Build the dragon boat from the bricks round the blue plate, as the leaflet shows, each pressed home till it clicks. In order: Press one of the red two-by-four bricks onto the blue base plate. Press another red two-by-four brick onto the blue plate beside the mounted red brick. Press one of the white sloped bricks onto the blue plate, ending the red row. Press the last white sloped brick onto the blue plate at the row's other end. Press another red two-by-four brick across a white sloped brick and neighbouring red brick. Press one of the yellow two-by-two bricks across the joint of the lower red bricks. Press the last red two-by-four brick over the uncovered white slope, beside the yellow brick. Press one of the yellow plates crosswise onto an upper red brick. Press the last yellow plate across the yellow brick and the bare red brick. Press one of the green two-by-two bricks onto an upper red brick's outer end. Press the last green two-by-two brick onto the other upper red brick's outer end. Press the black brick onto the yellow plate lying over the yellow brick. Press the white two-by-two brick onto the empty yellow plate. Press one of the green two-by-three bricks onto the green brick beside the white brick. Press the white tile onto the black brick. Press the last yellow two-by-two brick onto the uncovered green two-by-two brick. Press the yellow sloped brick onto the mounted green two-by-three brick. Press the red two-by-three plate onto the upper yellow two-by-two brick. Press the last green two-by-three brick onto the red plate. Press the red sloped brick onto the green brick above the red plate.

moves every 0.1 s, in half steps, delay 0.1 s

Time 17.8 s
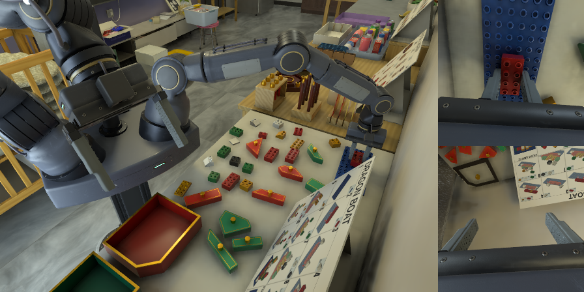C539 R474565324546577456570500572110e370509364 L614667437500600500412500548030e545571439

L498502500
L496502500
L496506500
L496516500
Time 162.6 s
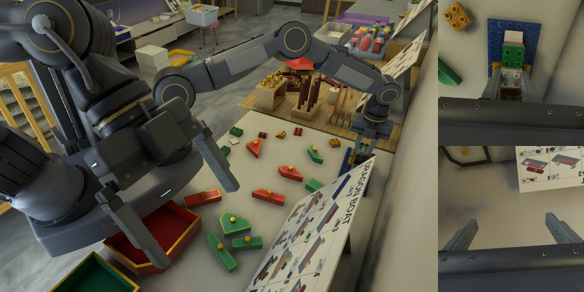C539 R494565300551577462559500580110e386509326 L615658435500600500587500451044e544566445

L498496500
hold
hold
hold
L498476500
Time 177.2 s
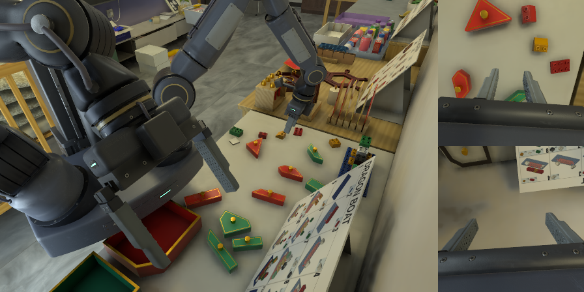C539 R494565300551577462559500580110e386509326 L552648459483598509544500590039e517525447

L404510523498434496500
L402512523498434496500
L400512525500434496500
L400512527500436496500
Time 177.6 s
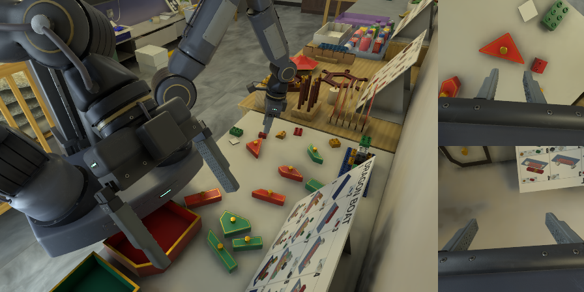C539 R494565300551577462559500580110e386509325 L532651464485599499496500600039e510522450

L398512527500440496500
L408510523502448496500
L431508517502466498500
L453504513500482500500
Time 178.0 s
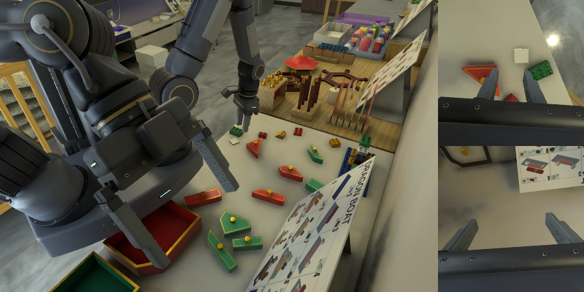C539 R493565300551577462559500580110e386509325 L511654470489599495455500589039e505520455

L475502506500492500500
hold
hold
hold
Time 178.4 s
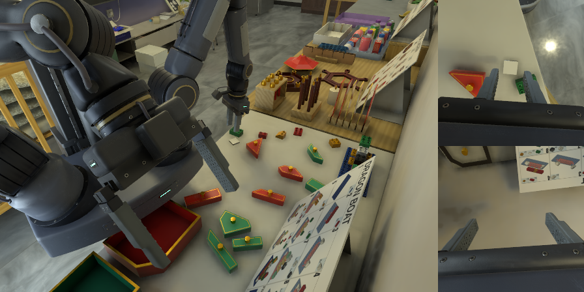C539 R493565300551577462559500580110e386509325 L507654471490599494450500587039e504520456

hold
hold
hold
L500500500
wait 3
L502520504
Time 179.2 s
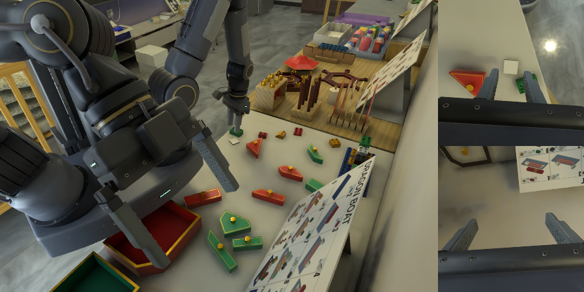C539 R494565300551577462559500580110e386509325 L507654471489599494450500587039e504521456

L506544506
L506560504
L504564502
L500552502
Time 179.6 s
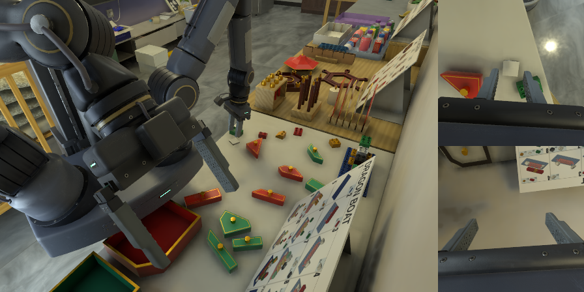C539 R494565300551577462559500580110e386509325 L509665472489599494450500587039e512531464

L498534502
L498518500
hold
hold
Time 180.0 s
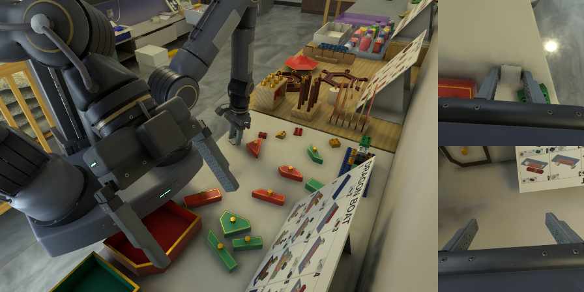C539 R494565300551577462559500580110e386509325 L509672472489599494450500587039e515535467

L498498500500500500461
hold
hold
hold
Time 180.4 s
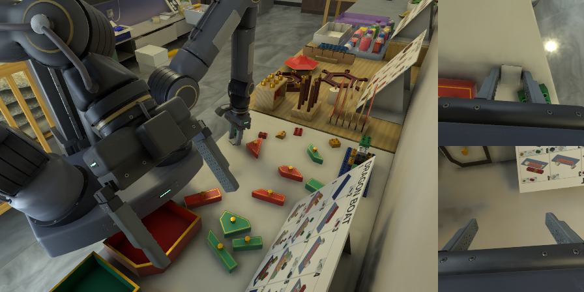C539 R494565300551577462559500580110e386509325 L509671472489599494450500587031e515535467

hold
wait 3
L498476500
L500450500
L504428496500496500500
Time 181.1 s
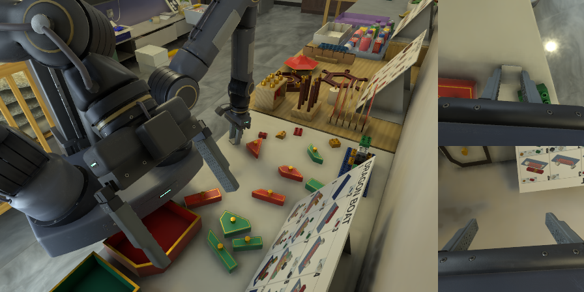C539 R494565300551577462559500580110e386509325 L509668472489599494450500587031e512531464

L517420491500492500500
L546434477500490500500
L577454463498488500500
L602472453500484500500e512492467
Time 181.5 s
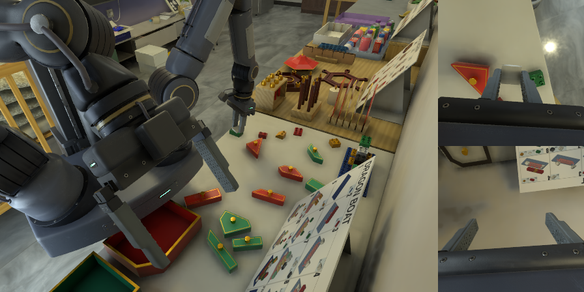C539 R493565300551577462560500580110e386509325 L516653469490599493445500583031e507520452

L612484448500484500500
L614490446500482500500
L614490446498482500500
L614488446498482498500
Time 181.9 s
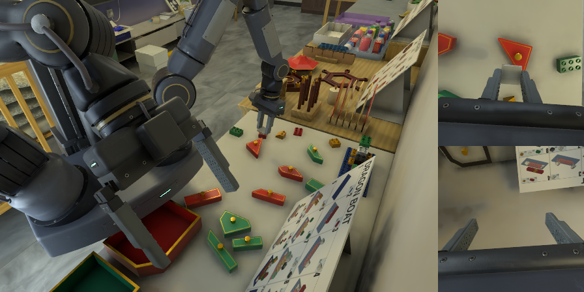C539 R494565300551577462559500580110e386509325 L540650457490599492435499576031e514523446

L616488446500480498500
L614488446500480498500
L612488446500482498500
L616488446500482498500
